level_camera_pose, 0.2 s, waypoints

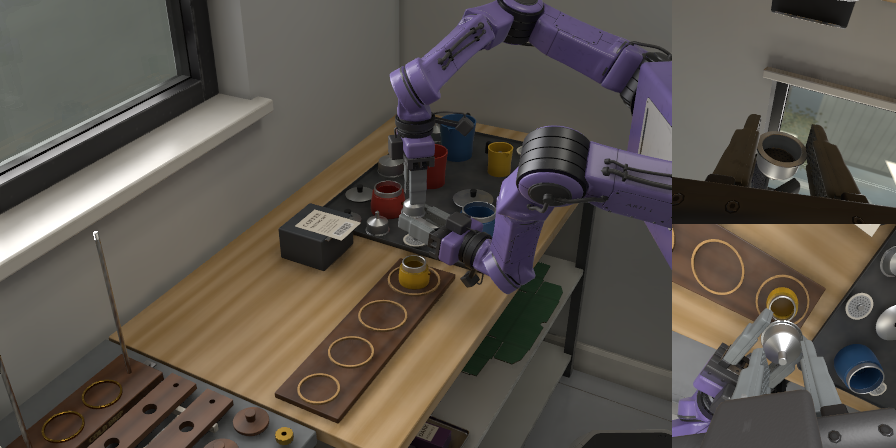R 112 727 1283, 0 100 0, -14 0 99, 32. L 110 778 1280, -74 -13 66, -67 1 -74, 43. Camera 940, -2 52 85, 100 5 0
R528682571500600500486500599032 L527694570426487566433501426043

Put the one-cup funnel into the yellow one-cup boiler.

R530677573501600500488500599032 L527695570426488566433511427034
